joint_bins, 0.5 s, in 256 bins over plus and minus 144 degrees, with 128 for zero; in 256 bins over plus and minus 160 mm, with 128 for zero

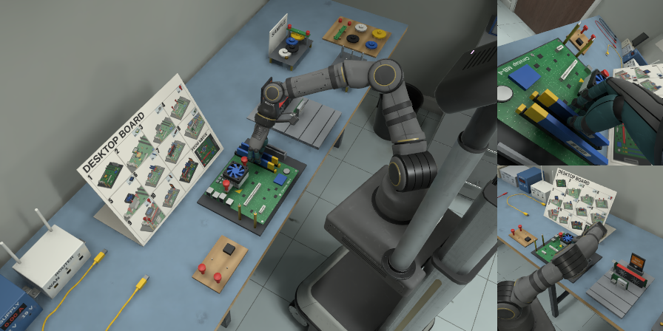R joints -149 -51 -119 94 -6 53 -82, 451 199 55, -1 1 -100, -22 98 1, 4, tips 12 30 105, 23 46 106, 4 47 106. Torso joints 523. Base. Camera -177 807 1157, 45 -41 -79, -67 -74 0

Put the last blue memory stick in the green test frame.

128 128 128 128 128 128 128 41 128 124 128 129 132 127 127 132 128 128 128 128 128
